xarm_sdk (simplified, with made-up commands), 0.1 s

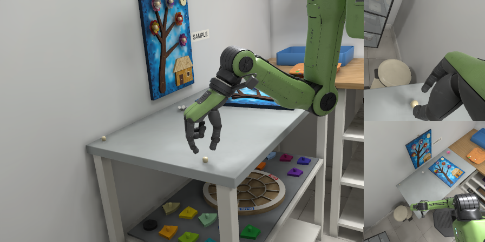R 429 -184 43, 0 0 -100, 99 -12 0, 15, tips 15 25 125, 15 68 126, 7 44 74, -10 40 66. Base. Camera 736 541 379, -32 -89 -32, -93 36 -10
arm.set_servo_cartesian([429.4, -183.9, 42.9, 179.9, -0.1, 83.1])
arm.set_gripper_position(137)
arm.move_thumb(15.2, 25.3, 124.6)
arm.move_index(15.2, 68.0, 125.6)
arm.move_middle(6.6, 43.6, 73.7)
arm.move_ring(-10.0, 40.2, 65.8)
base.move(0.0, 0.0, 0.0)

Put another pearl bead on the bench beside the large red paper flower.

arm.set_servo_cartesian([428.1, -185.4, 25.5, 179.8, 0.0, 83.1])
arm.move_thumb(15.0, 24.8, 124.5)
arm.move_index(15.0, 68.2, 125.5)
arm.move_middle(6.6, 43.7, 73.8)
arm.move_ring(-10.0, 40.2, 66.1)
